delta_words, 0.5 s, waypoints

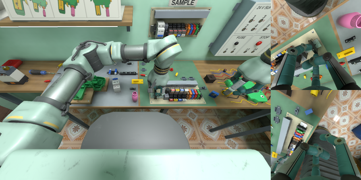R 397 326 229, 0 100 0, 0 0 -100, 30, tips 0 27 106, 18 11 146, -18 10 146. L 102 418 289, 0 100 1, -100 0 0, 30, tips 0 -27 106, 18 -10 146, -19 -11 147. Base. Head 0 55. Camera 475, 0 82 58, 100 0 0

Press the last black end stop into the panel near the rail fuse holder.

R right 0t500500499i501500500m500500500 L down 14 tipaway 0t500499499i501498501m501499501 B500500500
